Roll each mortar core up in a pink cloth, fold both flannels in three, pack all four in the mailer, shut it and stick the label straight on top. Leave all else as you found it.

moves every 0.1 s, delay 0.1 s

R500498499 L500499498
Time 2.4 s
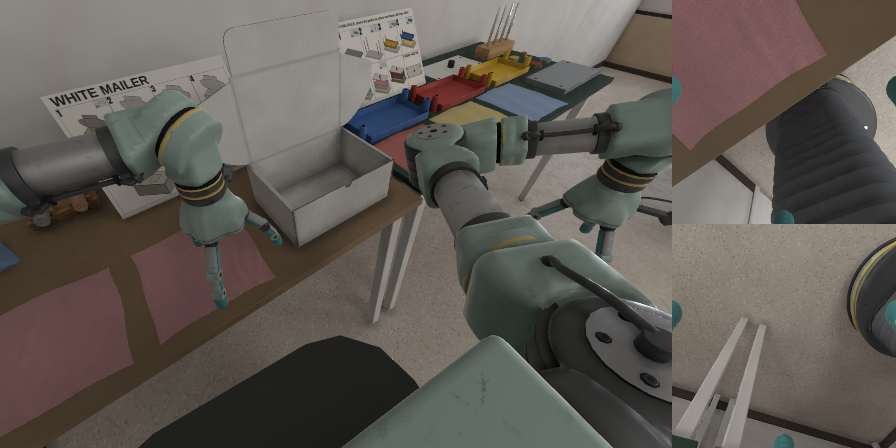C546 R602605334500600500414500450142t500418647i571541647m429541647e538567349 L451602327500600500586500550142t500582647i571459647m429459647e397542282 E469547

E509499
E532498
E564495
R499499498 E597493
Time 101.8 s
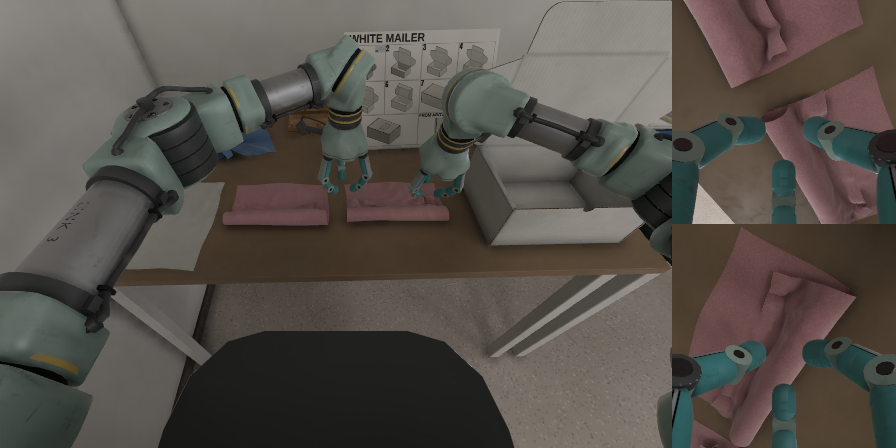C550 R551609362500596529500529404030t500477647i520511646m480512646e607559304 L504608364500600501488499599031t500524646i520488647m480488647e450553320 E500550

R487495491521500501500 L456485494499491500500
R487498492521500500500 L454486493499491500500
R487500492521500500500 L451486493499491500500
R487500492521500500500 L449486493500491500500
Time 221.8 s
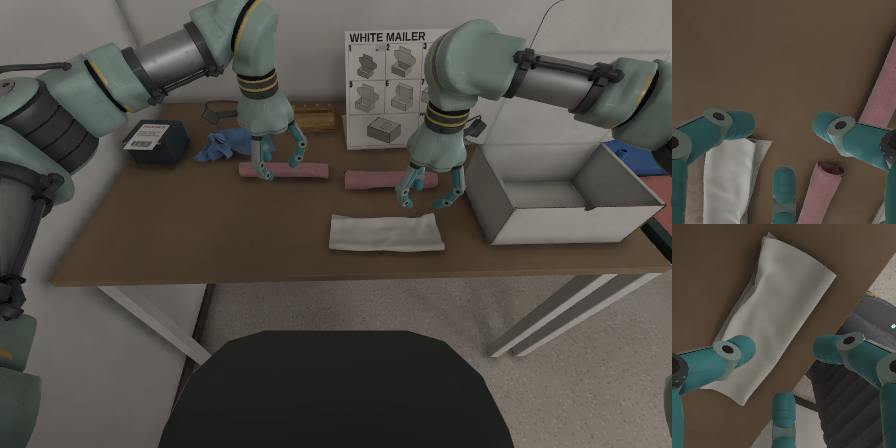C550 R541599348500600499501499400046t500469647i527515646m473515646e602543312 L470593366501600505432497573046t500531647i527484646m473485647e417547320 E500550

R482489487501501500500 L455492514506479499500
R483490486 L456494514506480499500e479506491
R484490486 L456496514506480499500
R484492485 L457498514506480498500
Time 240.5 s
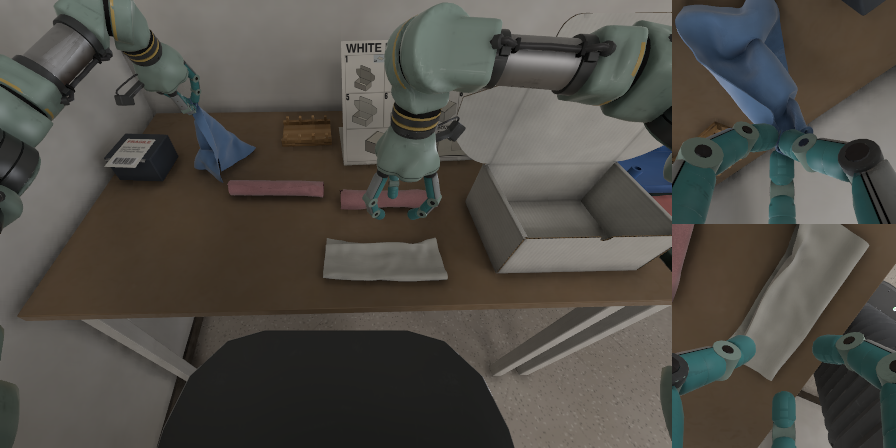C550 R526591336500600500501500400046t500469647i527515646m473515646e594533316 L417583408499587550401493511005t500505644i511493647m489492647e401550312 E500550

L501474497505502502500
L501467497506503502500
L501462496507504502500
L501461495507504502500
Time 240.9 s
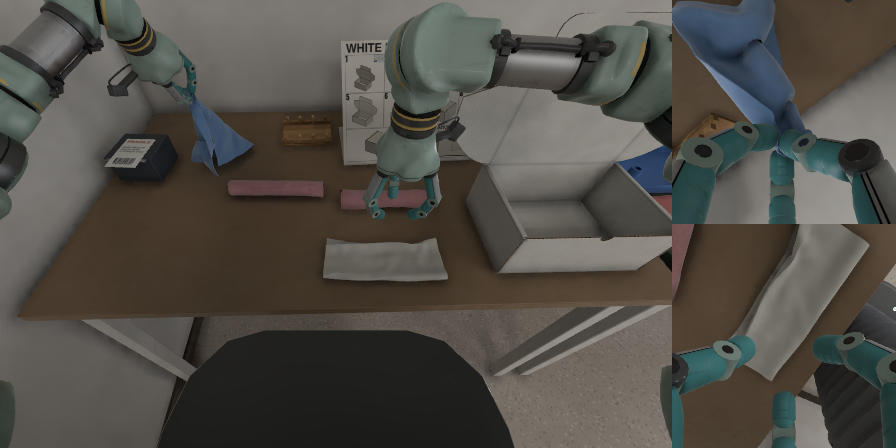C550 R526591336500600500501500400046t500469647i527515646m473515646e594533316 L417576408499584554401491513005t500505644i511493647m489492647e399547311 E500550

L501461494506504503500
L500462494506503503500
L501462494506503503500
L501462494505503502500
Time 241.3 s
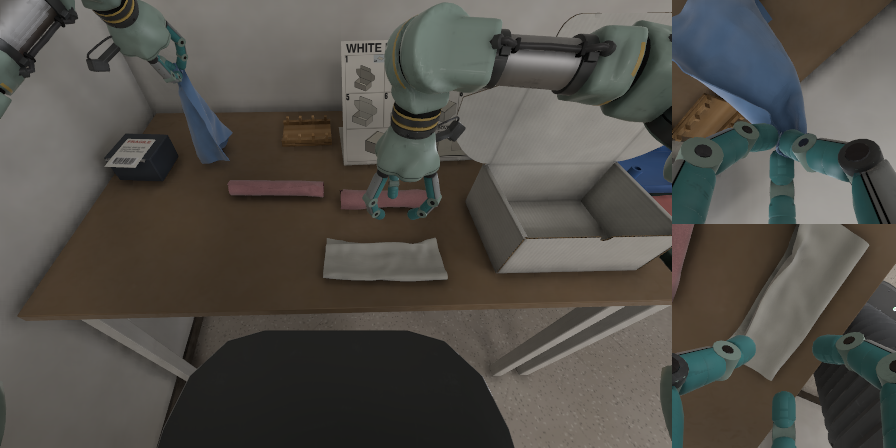C550 R526591336500600500501500400046t500469647i527515646m473515646e594533316 L417563407499580560402486517005t500505644i511493647m489492647e397542309 E500550

L501461493505503502500
L501461493504503502500
L502462492504503502500
L503462491504502502500
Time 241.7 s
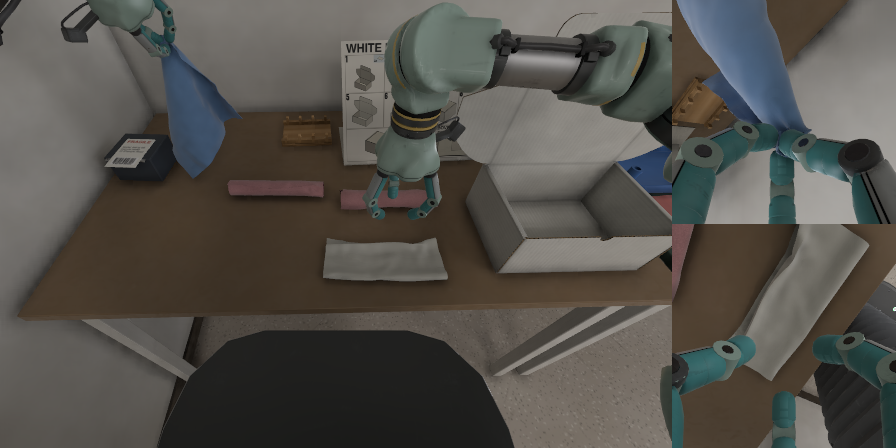C550 R526591336500600500501500400046t500469647i527515646m473515646e594533316 L417550405499576565403483519005t500505644i511493647m489492647e396536307 E500550

L504463489504502502500
L505463488504502502500
L506464486503503503500
L507466483503503503500
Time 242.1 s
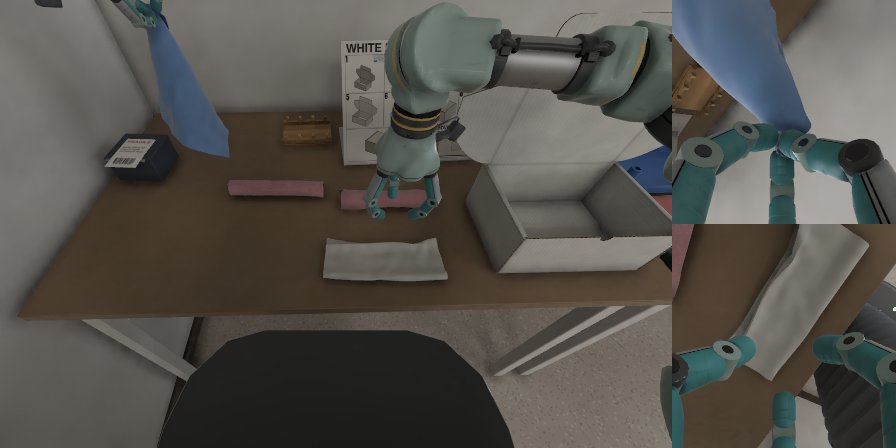C550 R526591336500600500501500400046t500469647i527515646m473515646e594533316 L418537402499573569404479521005t500505644i511493647m489492648e395529306 E500550

L510472477502504504500
L513478472501505506500
L516484469500506506500
L518488468500506506500
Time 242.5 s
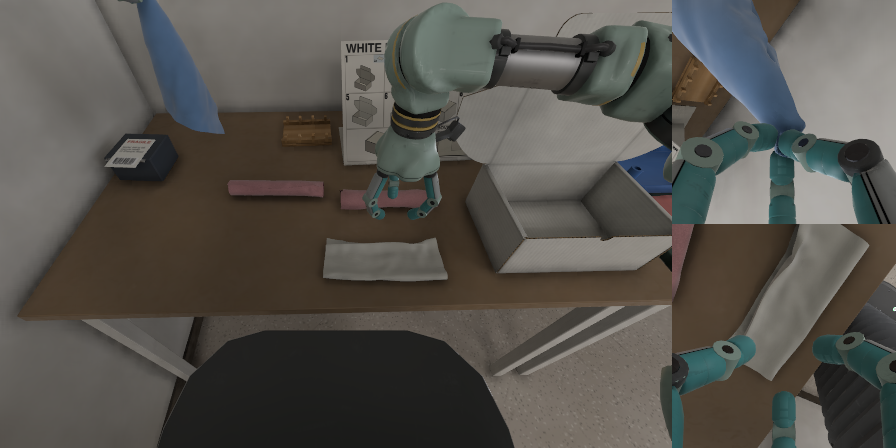C550 R526591336500600500501500400046t500469647i527515646m473515646e594533316 L421527396499571571407474525005t500505644i511493647m489492648e394524302 E500550

L519491467500506506500
L519493466500506506500
L518495465499506506500
L517497465499506505500
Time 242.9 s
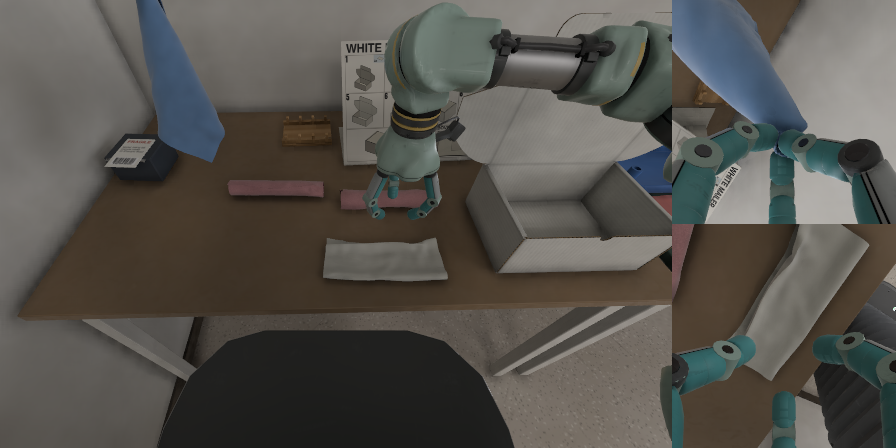C550 R526591337500600500501500400046t500469647i527515646m473515646e594533316 L428524385499570571411467531005t500505644i511493647m489492648e390521298 E500550

L517498465499506505500
L516500465498506505500
L515501465498506505500
L515503465497505505500
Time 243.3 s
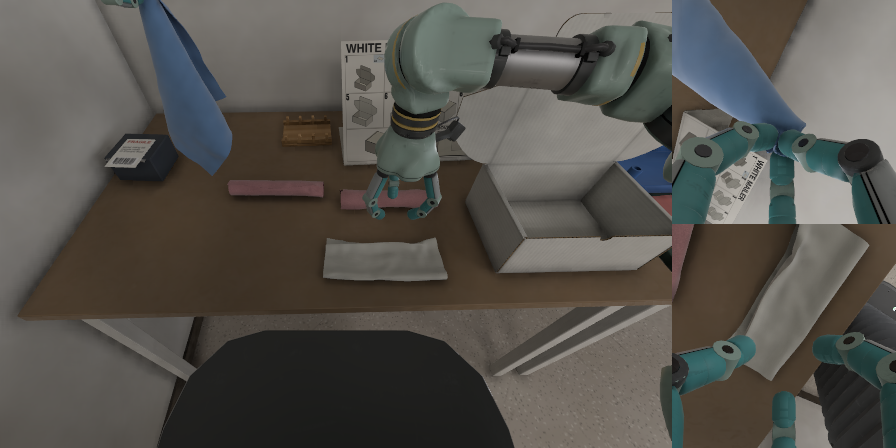C550 R526591337500600500501500400046t500469647i527515646m473515646e594533316 L433523373499571570416462538005t500504644i511493647m489492648e387519295 E500550

L514504465497505505500e497499496
L513505466497504504500e498499497
L511506471497504503500
L508505477498503503500
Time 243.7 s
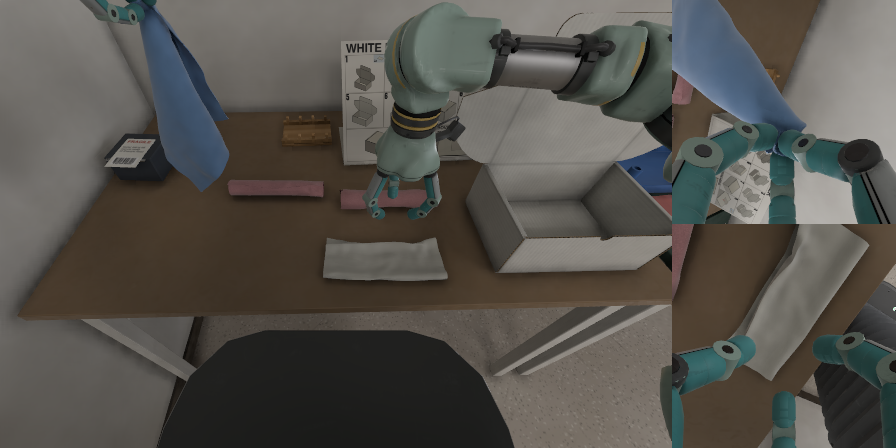C550 R526591337500600500501500400046t500469647i527515646m473515646e594533316 L438525361499573568421458544005t500504644i511493647m489492648e386518292 E500550

L505502486
L503500493
hold
hold
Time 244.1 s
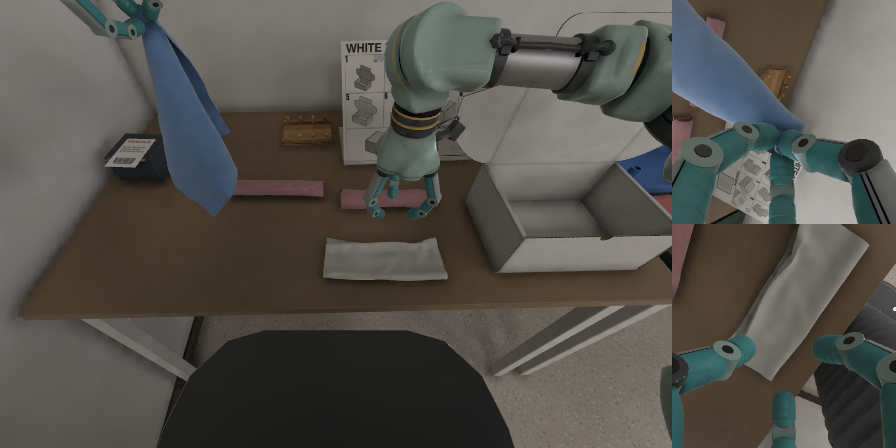C550 R526590337500600500501500400046t500469647i527515646m473515646e594533316 L440527355499574567423457547005t500504644i511493647m489492648e385517291 E500550

hold
hold
hold
hold
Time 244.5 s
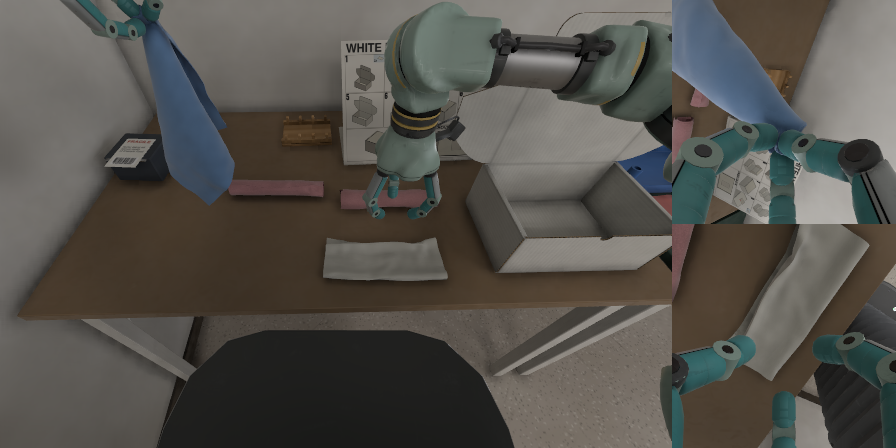C550 R526590337500600500501500400046t500469647i527515646m473515646e594533316 L440527355499574567423457547005t500504644i511493647m489492648e385517291 E500550

hold
hold
hold
hold
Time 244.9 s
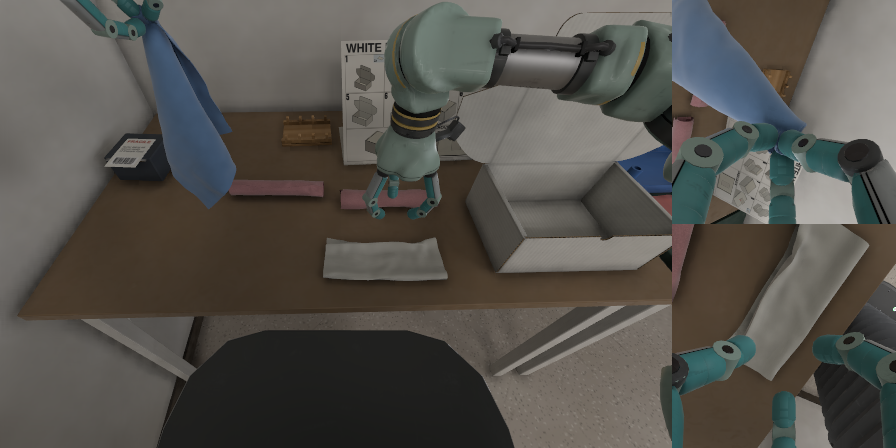C550 R526590337500600500501500400046t500469647i527515646m473515646e594533316 L440527355499574567423457547005t500504644i511493647m489492648e385517291 E500550

hold
hold
hold
hold
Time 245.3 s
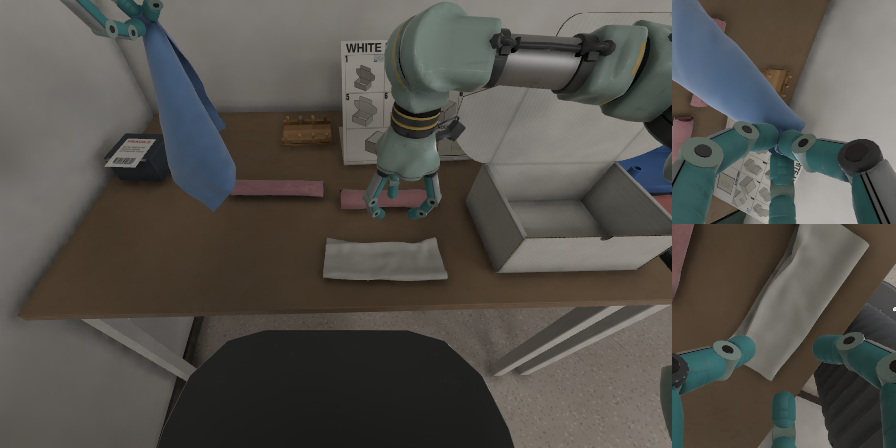C550 R526590337500600500501500400046t500469647i527515646m473515646e594533316 L440527355499574567423457547005t500504644i511493647m489492648e385517291 E500550

hold
hold
hold
hold
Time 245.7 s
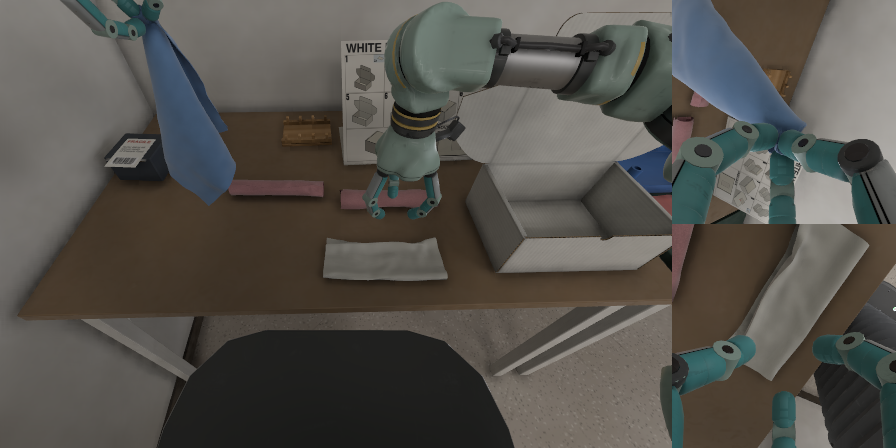C550 R526590337500600500501500400046t500469647i527515646m473515646e594533316 L440527355499574567423457547005t500504644i511493647m489492648e385517291 E500550

hold
hold
hold
hold
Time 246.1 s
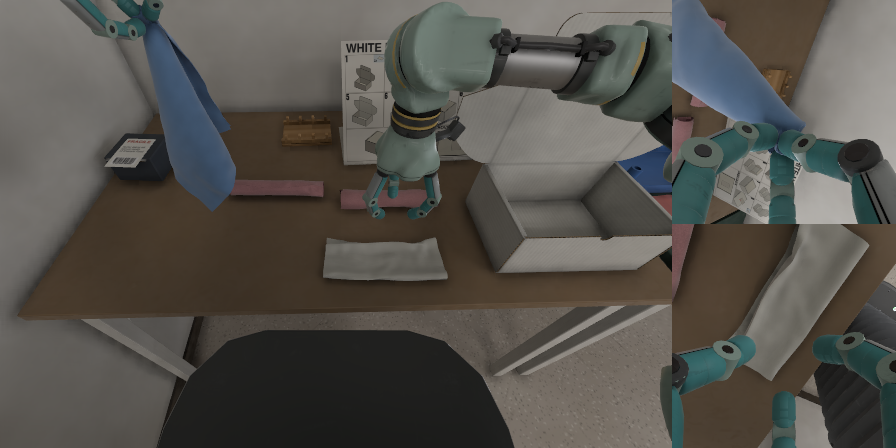C550 R526590337500600500501500400046t500469647i527515646m473515646e594533316 L440527355499574567423457547005t500504644i511493647m489492648e385517291 E500550

hold
hold
hold
hold
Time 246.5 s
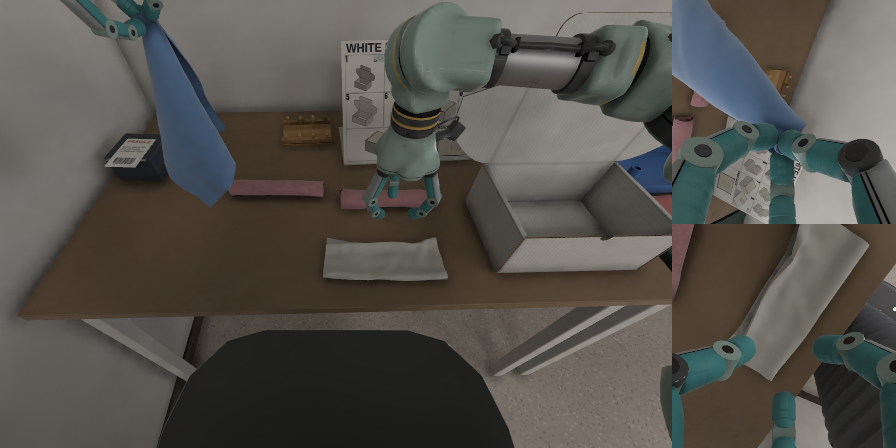C550 R526590337500600500501500400046t500469647i527515646m473515646e594533316 L440527355499574567423457547005t500504644i511493647m489492648e385517291 E500550

hold
hold
hold
hold
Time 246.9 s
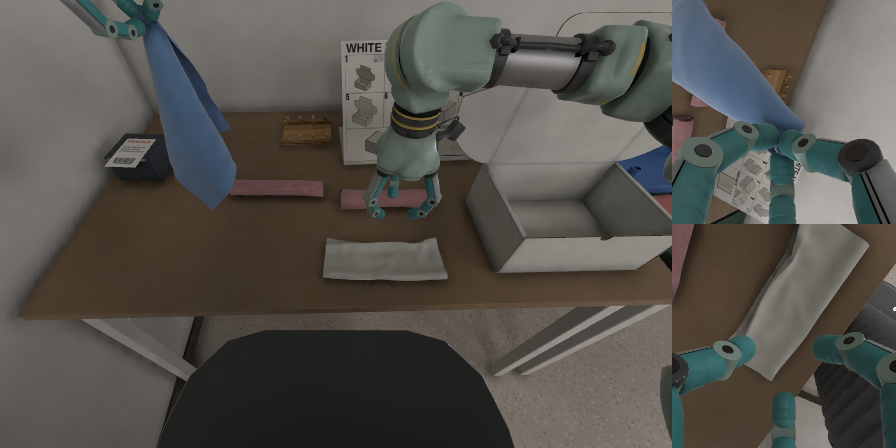C550 R526590337500600500501500400046t500469647i527515646m473515646e594533316 L440527355499574567423457547005t500504644i511493647m489492648e385517291 E500550

hold
hold
hold
hold
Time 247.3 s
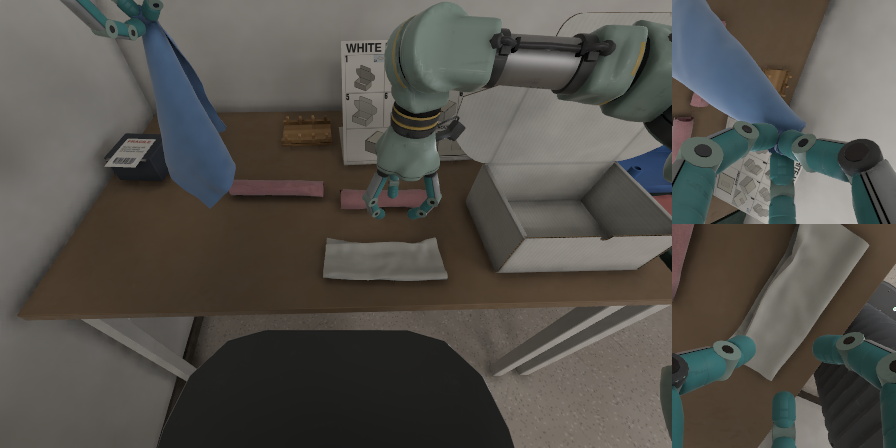C550 R526590337500600500501500400046t500469647i527515646m473515646e594533316 L440527355499574567423457547005t500504644i511493647m489492648e385517291 E500550

R496494502500500504500t500493500i506504500m494504500
R491489506501500508500t500488500i510506500m489506500
R484483512501501513500
R478479516501501517500
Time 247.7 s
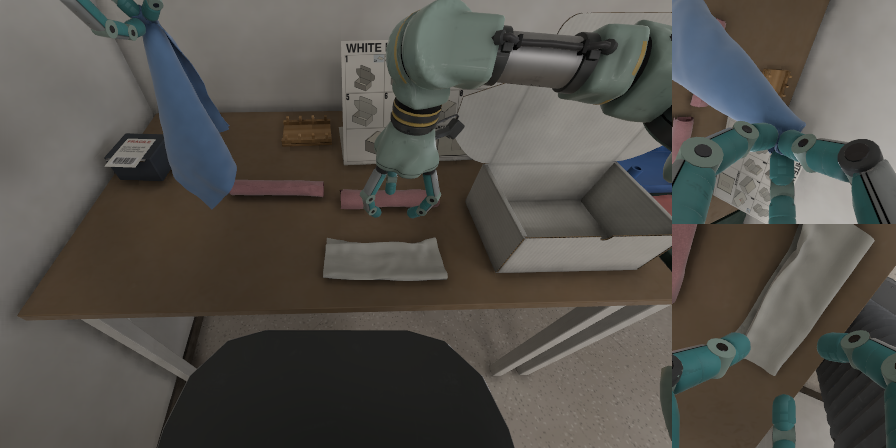C550 R525589338496600500501500400058t500463647i532518646m468518646e594533316 L440527355499574567423457547005t500504644i511493647m489492648e385517291 E500550

R474477519501502520500
R472478520502502521500
R471479520502502522500
R469481520502502522500
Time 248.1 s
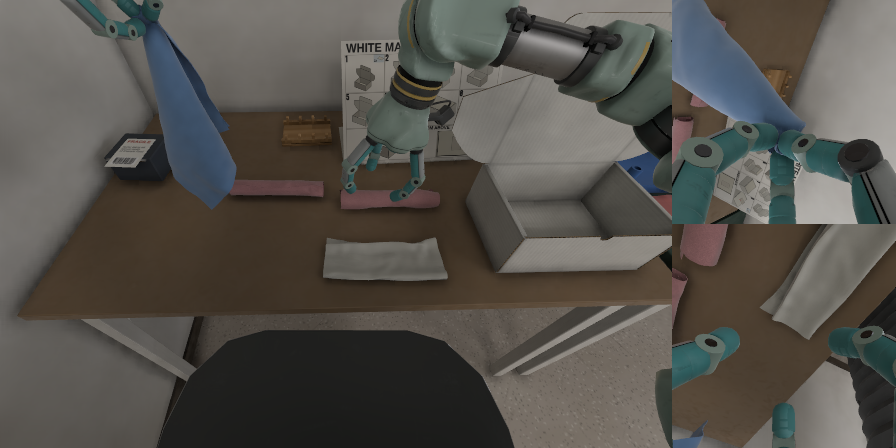C550 R515582344475597502499501400069t500457647i537521646m463521646e594537317 L440527355499574567423457547005t500504644i511493647m489492648e385517291 E500550

R468483521502503521500
R467485522502503521500
R466487523503503521500
R465488523503504521500
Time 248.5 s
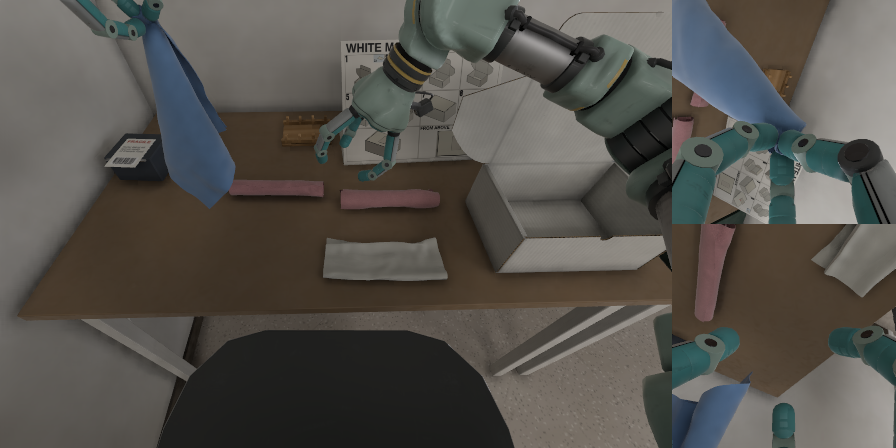C550 R503576352451587504496502400070t500457647i537521646m463521646e592545319 L440527355499574567423457547005t500504644i511493647m489492648e385517291 E500550

R465489522502504520500
R465489522502505519500
R465491522502505519500
R464492523502505519500
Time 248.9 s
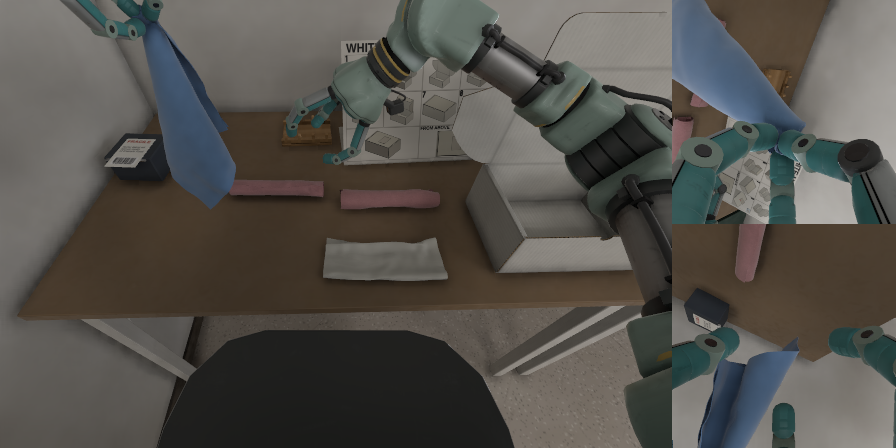C550 R490571360432573508490502400070t500457647i537521646m463521646e586554321 L440527355499574567423457547005t500504644i511493647m489492648e385517291 E500550

R463493522502505518500
R464494522501506517500
R470496518501505515500
R478498514501504511500
